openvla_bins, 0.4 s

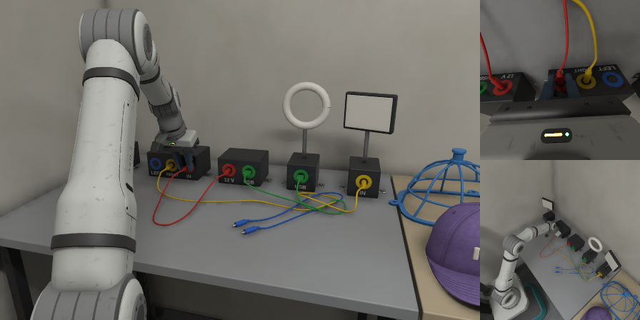R -163 17 1091, 14 74 66, -96 -7 28, 22. Base. Camera 417, -2 -95 -32

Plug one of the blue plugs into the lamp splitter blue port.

125 120 115 128 127 128 79 128 128 128
